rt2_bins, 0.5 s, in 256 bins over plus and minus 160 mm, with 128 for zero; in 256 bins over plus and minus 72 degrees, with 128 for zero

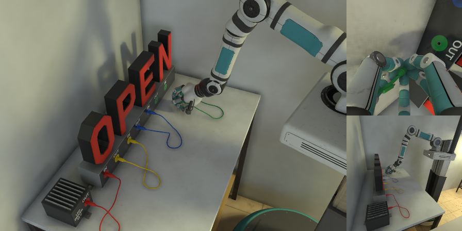R 706 17 33, 72 12 -68, 64 -49 59, 8, tips 0 -14 144, 12 -4 143, 7 9 143, -6 9 142, -12 -4 143. Base. Camera -34 977 1117, 44 -56 -70, -78 -62 0

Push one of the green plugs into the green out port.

0 119 140 162 132 110 133 255 128 130 127 125 129 125 126 126 126 130 125 125 132 129 126 128 128 128
